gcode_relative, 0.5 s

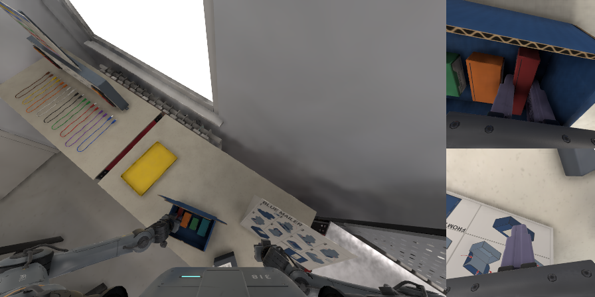R 39 -177 156, 0 0 -100, 0 100 0, 0. L 157 262 23, 23 -8 -97, 36 93 0, 23. Base. Head 0 69. Camera 216 0 967, 36 0 -93, 0 -100 0

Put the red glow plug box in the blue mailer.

T1 G91 G1 X0.0 Y0.0 Z0.0 A0.0 B0.0 C0.0 S0.3
T2 G91 G1 X0.3 Y0.6 Z16.9 A0.0 B0.0 C0.0 S38.0
